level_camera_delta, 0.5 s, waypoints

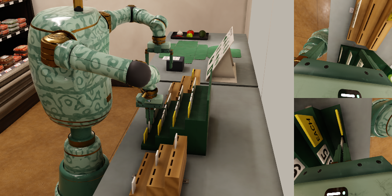R 3 698 1372, 0 100 0, -98 0 20, 4. L 54 556 1719, 1 100 1, 98 0 -22, 110. Base. Camera 778, -1 39 92, 100 1 0

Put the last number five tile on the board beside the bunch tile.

R495507501500500500496
